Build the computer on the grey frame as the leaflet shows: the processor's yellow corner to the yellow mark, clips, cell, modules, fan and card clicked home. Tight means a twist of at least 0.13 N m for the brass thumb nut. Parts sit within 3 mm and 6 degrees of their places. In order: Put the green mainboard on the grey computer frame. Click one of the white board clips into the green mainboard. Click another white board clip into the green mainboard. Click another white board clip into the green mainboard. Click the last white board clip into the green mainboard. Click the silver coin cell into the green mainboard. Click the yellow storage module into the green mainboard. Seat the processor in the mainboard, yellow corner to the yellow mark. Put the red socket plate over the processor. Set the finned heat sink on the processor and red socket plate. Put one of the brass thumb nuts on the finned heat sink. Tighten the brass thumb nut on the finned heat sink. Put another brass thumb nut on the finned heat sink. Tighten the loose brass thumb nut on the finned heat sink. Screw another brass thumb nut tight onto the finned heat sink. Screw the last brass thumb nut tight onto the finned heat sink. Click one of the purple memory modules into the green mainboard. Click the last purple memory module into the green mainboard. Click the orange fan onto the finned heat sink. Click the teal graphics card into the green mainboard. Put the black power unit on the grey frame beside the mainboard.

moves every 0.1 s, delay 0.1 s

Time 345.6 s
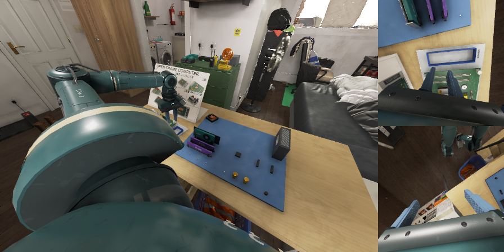C540 R603551208501600501447499585110e602524138 L483601375499600502415500448029e423532332 E557540

L540504460
L540504460
L540504461
L540504460
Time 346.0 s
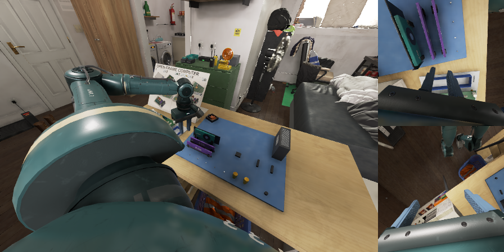C540 R603551208501600501447499585110e602524138 L501602358499600501414500449029e430535338 E557540

L539504461
L540504460
L540504460e542515519
L540504460e547513517
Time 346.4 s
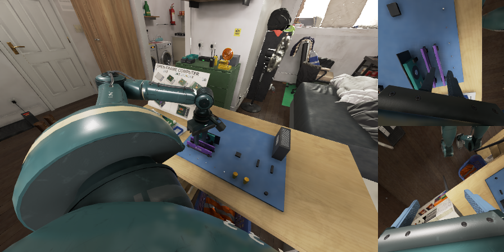C540 R603551208501600501447499585110e602524138 L520604338499600500414500448029e449543348 E557540

L540503461500500499500
L540503461
L540504461
L535504465500501500500
